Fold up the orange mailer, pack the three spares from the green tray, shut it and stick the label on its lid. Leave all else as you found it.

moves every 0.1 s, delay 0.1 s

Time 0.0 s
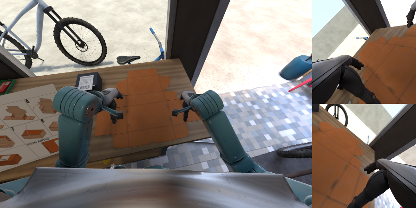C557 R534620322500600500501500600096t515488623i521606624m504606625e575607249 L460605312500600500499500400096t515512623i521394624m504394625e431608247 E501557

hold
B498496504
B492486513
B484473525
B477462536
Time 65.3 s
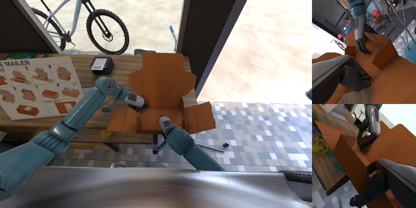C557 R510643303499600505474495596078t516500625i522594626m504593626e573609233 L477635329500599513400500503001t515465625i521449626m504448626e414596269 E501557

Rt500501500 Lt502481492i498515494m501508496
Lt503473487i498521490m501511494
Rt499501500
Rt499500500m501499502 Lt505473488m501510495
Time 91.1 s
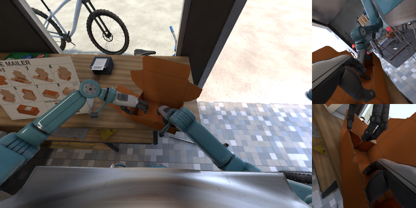C557 R511643318500600500459500591073t515505624i521590625m503596625e575607249 L480621318529596503404529498059t514492623i521418625m504417625e398588265 E501557

R501501502500500500500 L501501503500500500500i500499500
L501501503t502496502
L502501503500500496500
L500501498t501500500
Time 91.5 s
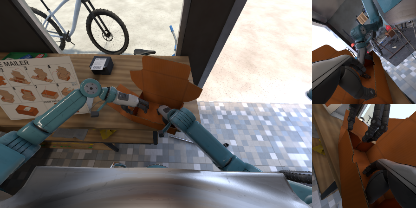C557 R510642317500600501459499591073t515503624i521590625m504592625e575607248 L479621317527596502404527498055t515488625i521417625m504417625e398588265 E501557

Ri500501500 Lt500501500
hold
R500498500 L498485502
R500493500 L494463503501499500500
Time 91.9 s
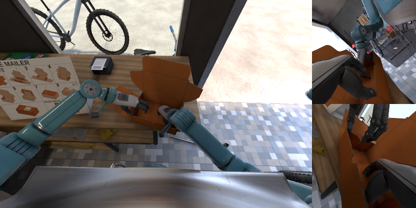C557 R510642317500600500459500591072t515503624i521590625m504591625e575607248 L479619318529596503404529498056t515489625i521417625m504417625e397588265 E501557

R499491502499503500500t500499500 L480462510503495499500
R497494505499507500500e492499507 L462481518504491499500
R495498507499509500500e493497511 L450498524505488498500
R495500507498510500500e495496514 L446505526506487498500
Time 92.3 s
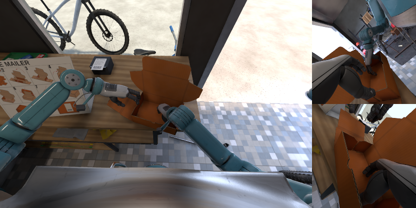C557 R509640319500600499466501594072t515503624i521590625m504591625e572607251 L465609325529595511406531488056t515489625i521417625m504417625e389582261 E501557

R496500507498511499500e495496515 L446506526507487499500
R495500507499511499500e492498512 L447506526507487499500
R495501506499510500500 L447506526507487499500
R495502506499509500500 L447507526506487499500
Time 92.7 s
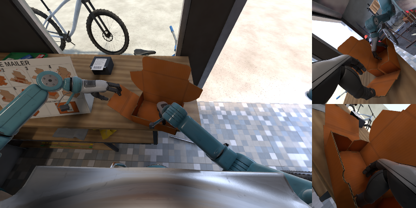C557 R507640322500600497481503598073t515503624i521590625m504591625e569606255 L443612336528592526410535474056t515489625i521417625m504417625e383578253 E501557

R497504504499507500500 L458519521505489499500
R498507501 L474538513504492499500
R500508499500501500500 L490551506502496500500
R500508498 L500554501
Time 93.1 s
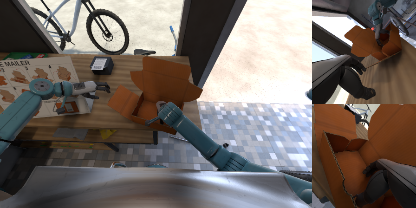C557 R506642323500600496488504599072t515503624i521590625m504590625e566607255 L430625343526590535414538465056t515489625i521417625m504417625e386584251 E501557

R499509497 L503542499
R499511497 L502525499
R500512496m501501501 L501510500
hold
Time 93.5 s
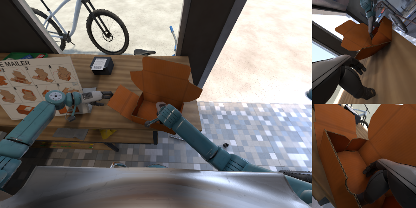C557 R506643323500600499488501599072t515503624i521590625m503590624e566607254 L430637342526590535414538465056t515489625i521417625m504417625e391589252 E501557

hold
Ri501500501m502501502 L501499501
L509495498500502500500
L516490495501505501500
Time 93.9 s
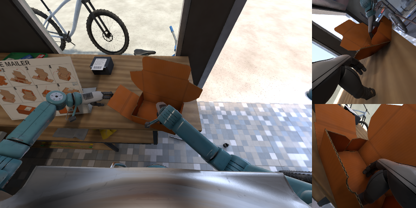C557 R506643323499600500488500599073t515503624i521591626m503590625e566607254 L432637342526590535414538466056t515489625i521417625m504417625e391589251 E501557

L516485497502510501500
L512481501502516501500
Rm502501502 L512478503502519502500
L514478502502520502500
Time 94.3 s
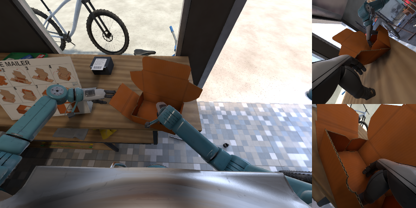C557 R506643323499600500489500599072t515503624i521590626m504590625e566607254 L438629341530590532408536486056t515489625i521417625m504417625e391586257 E501557

Rm502502502 L516480501501520501500
Ri500501499 L518482501499519501500
Rm502502502 L521485499497518502500
L523487496495517503500
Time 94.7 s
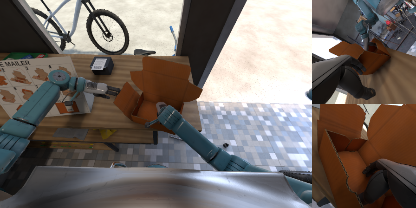C557 R506643323500600500489500599073t515503624i521591625m504590625e566607254 L446621341536591522407534512056t515489625i521417625m504418625e394583268 E501557

L525489493495516503500m501500501
L525490492495515503500
L524492493494513503500
Rm502503502 L520494496494510503500
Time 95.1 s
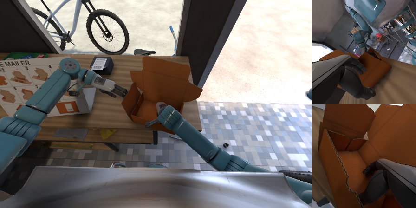C557 R506643323500600500489500599073t515503624i521591625m504590625e566607254 L457617337535593507410532530056t515489625i521417625m504418626e400581277 E501557

L512496499496506502500
hold
hold
Rm502503503 Lm499499500
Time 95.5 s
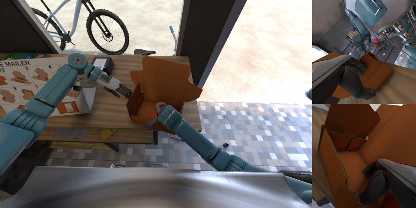C557 R506643323500600500489500599073t515503624i521591625m504590625e566607254 L460615336533594502411531533056t515489625i521417625m505418626e403581280 E501557

hold
L506500500498500501500
Rm502504502 L518498499494499504500m500498499
L527499499492499506500e513497513
L530503499494499506500e515498512
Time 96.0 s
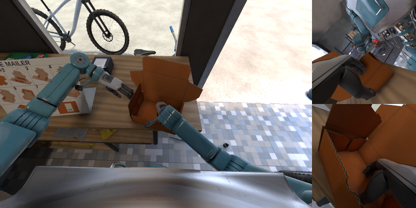C557 R506643323500600500489500599073t515503624i521591625m504590625e566607254 L464615335530595497410530531056t515489625i521417625m504418625e406580283 E501557

L527509497496500504500
L524514495498500501500
L519517495499500499500
Rm502504502 L515517497499500497500m500500501
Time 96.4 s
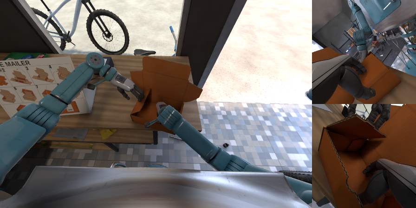C557 R506643323500600500489500599073t515503624i521591625m504590625e566607254 L475619334526596492408527529055t515489625i521420625m504417625e412582285 E501557

L511518498499500496500
Rm502505502 L508520498499500496500i499497501
L505517499i500499501
L502509500499500499500
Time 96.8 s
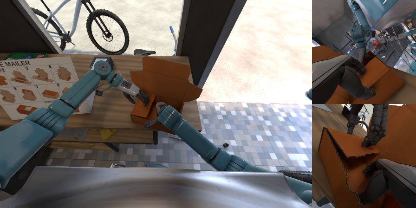C557 R506643323500600500489500599073t515503624i521591625m504590625e566607254 L480626332531595490410533529057t515489625i521417626m504418625e415585284 E501557

Li500501500
Li500499499m500501500
Lt500495500i500502500m500502500
L499503501501500501500t500492500i500503500m500503500
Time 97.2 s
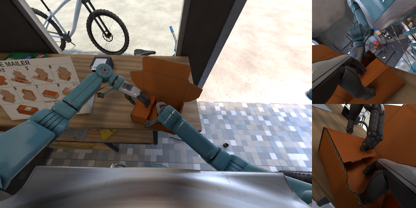C557 R506643323500600500489500599073t515503624i521591625m504591625e566607254 L480627332532594490410533529056t515489625i521417625m504418625e416586284 E501557

L499508502506500502500t501487498i500507499m500505499
L500513503512499503500t501482497i500510499m500507499
Rm502505502 L501515503515499506500t501482497i500509499m500507499
L503514502515499507500i499509499m500507499
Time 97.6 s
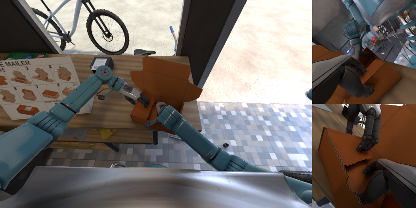C557 R506643323500600500489500599073t515503624i521591625m504591625e566607254 L479631333526596504408524532041t516480624i521424625m504424624e413587281 E501557

L504513502515498507500t500489499
L505515502515497507500t499494500i500503500m500501501
L504516502516497506500t499498500i500498501m500498501
L503517502516497505500t499499500
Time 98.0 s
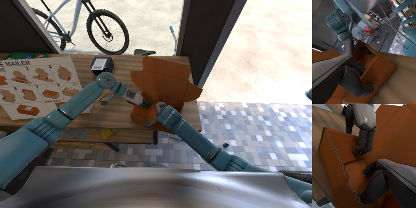C557 R506643323500600500489500599073t515503624i521591625m504591625e566607254 L480636335515595526405507532037t516479624i521427625m504427625e410589276 E501557

Rm502505502 L501518502516497504500t500499500i500501500m500501500
L500517502515497504500t500501500i501500500m500499500
L499511502510498502500t500496500i500503500m500501500
L498504502t500491499i500506500m500502500
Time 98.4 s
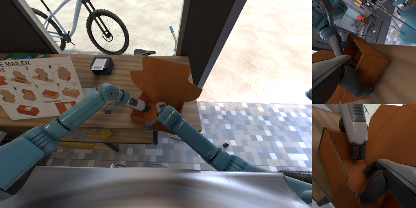C557 R506643323500600500489500599073t515503624i521591625m504591625e566607254 L480641336509589545404496529039t515480624i521425625m504426625e408592270 E501557

L497502502t500494499i500505499m500501500
L497501503500499500500t501496499m500501500
L498500503t501494499i500506499m500502500
L498499503500499501500t501494499
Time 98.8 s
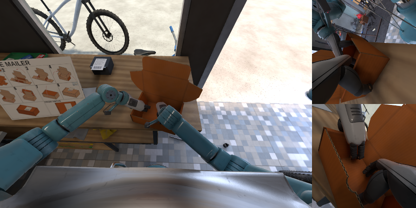C557 R506643323500600500489500599073t515503624i521591625m504591625e566607254 L479641336509589545404496528032t515474623i521428625m504428625e407592270 E501557

L497499503500499501500t501494499i499507499m500503499
L497499503500499501500t501493499i499507499m500503500
L497498503t500493499i499508499
L497498503501499501500t500493498i500510498m500504499
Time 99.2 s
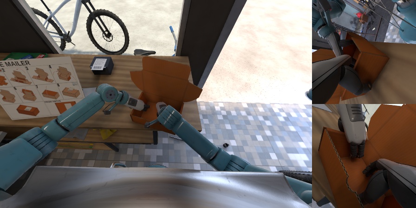C557 R506643323500600500489500599073t515503624i521591625m504591625e566607254 L478641337507589545404494527025t516470623i521429625m504431625e407592270 E501557

L497498504501498500500t500491498i500511498m500505499
L497498504t500490497i500512497m500505498
L496498504500499501500i499512497m500505499
Rm501504502 L497497504500499501500t500488497i499513497m500506499
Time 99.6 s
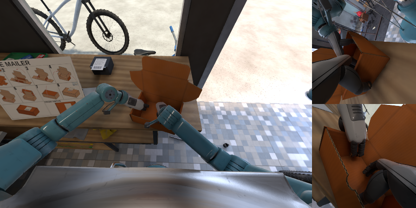C557 R506643323500600500488500599074t515503624i521591625m505592625e566607254 L477640337506589546403494525023t516469623i521431625m504432625e407591270 E501557

Lt500487496i499514496
Rm500503502 L498498503t500486496i499515496m500507498
Rm500502502 Lt500484496i499515496
Lt501483495i499516496m500507498
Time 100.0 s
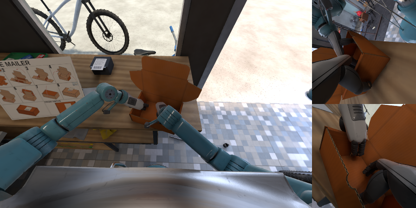C557 R506643323500600500488500599074t515503624i521591625m505593625e566607254 L477640337506589545403494525021t516469623i521432625m504433625e407591270 E501557

Rm500502502 Lt501482494i500516495m500508497
Rm500501502 Lt501482493i500516495m501508497
L500497502t500481493i500515495m501508497
Rm500501502 L501495501t500481493
